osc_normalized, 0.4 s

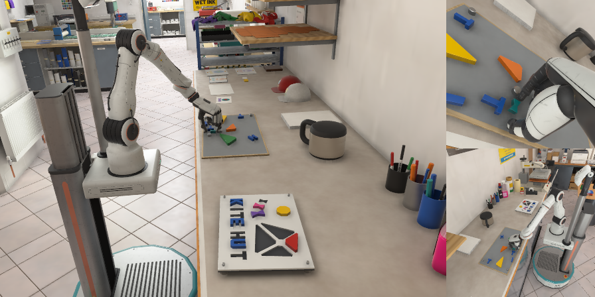R 446 386 33, 0 0 -100, 99 -15 0, 26, tips 21 33 177, 21 100 178, 9 62 105, -14 57 94, -30 56 85. Base. Camera 378 -1397 764, 6 90 -43, 100 -9 -4

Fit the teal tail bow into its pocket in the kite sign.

[0.007, 0.028, -0.001, 0.000, 0.000, 0.000, 0.62, 0.000, 0.000, 0.000, 0.000, 0.000, 0.000, 0.000, 0.000, 0.000, 0.000, 0.000, 0.000, 0.000, 0.000, 0.000, 0.000, 0.000, 0.000]
